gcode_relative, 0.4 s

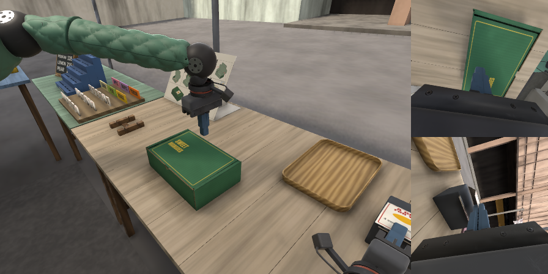R 933 -492 117, 100 1 0, 0 0 100, 0. L 876 -4 153, 0 0 -100, -100 1 0, 0. Base. Camera 504 -482 513, 52 66 -53, 76 -64 -5

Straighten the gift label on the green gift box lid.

T1 G91 G1 X-40.4 Y82.6 Z1.7 A0.1 B0.1 C-0.5 S2.2
T2 G91 G1 X0.5 Y0.2 Z-0.4
